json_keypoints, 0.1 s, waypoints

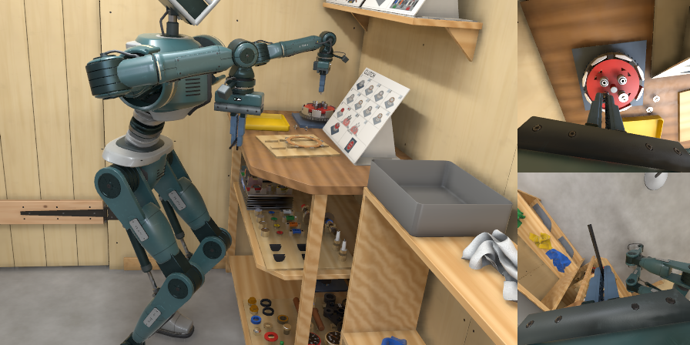R 382 -356 1027, 0 0 -100, -99 -13 0, 4. L 402 677 984, 0 0 -100, 8 -100 0, 8. Base. Camera 758 -1472 1388, -25 90 -35, 95 30 7
{"right": {"points": [382.0, -355.9, 1146.5, 393.6, -354.7, 1026.5, 369.9, -357.9, 1026.6]}, "left": {"points": [402.3, 676.6, 1103.6, 403.5, 662.9, 983.6, 401.4, 690.4, 983.6]}, "base": [0.0, 0.0, 0.000]}

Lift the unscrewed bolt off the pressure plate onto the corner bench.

{"right": {"points": [381.9, -356.1, 1146.6, 391.9, -355.2, 1026.6, 371.6, -357.9, 1026.6]}, "left": {"points": [365.1, 669.4, 1099.6, 360.2, 661.0, 979.6, 370.5, 678.2, 979.6]}, "base": [0.2, -0.1, 0.000]}
